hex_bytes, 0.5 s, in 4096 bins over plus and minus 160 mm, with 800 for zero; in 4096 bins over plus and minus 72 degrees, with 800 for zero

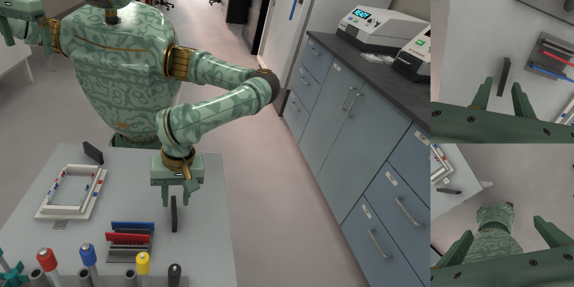R -484 282 738, 0 100 0, -98 0 22, 110. L -31 483 407, 0 100 -1, -98 0 -17, 36. Base. Camera 559, 8 60 80, 99 -13 0

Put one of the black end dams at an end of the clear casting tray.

8008008008008008000007E5821946800800800ACA800800800
